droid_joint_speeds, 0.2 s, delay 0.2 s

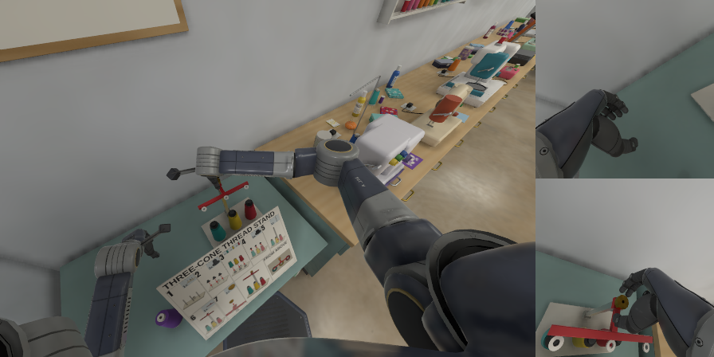R joints -2 76 -88 73 41 -74 72, 542 109 297, 0 -1 -100, 99 16 0, 40, tips 15 19 124, 24 75 126, 7 74 126, -10 40 66, -21 39 59. L joints -46 -24 55 117 0 -70 35, 369 351 188, 0 0 -100, -82 -57 0, 50, tips 15 -15 124, 21 -79 126, 4 -79 125, -12 -80 122, -27 -82 109. Torso joints 717. Base. Camera 108 -12 822, 61 -10 -78, -16 -99 0

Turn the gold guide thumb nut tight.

[0.24, 0.09, -0.03, -0.24, 1.30, 0.73, -2.29, 0.58, 0.000, 0.000, 0.000, 0.000, 0.000, 0.000, 0.000, 0.000, 0.000, 0.000, 0.000, 0.000, 0.000, 0.000, 0.000, 0.00, 0.01, 0.02, 0.01, 0.01, -0.02, -0.01, 0.48, 0.000, 0.000, 0.000, 0.000, 0.000, 0.000, 0.000, 0.000, 0.000, 0.000, 0.000, 0.000, 0.000, 0.000, 0.000, -0.005, 0.000, 0.000, 0.00]
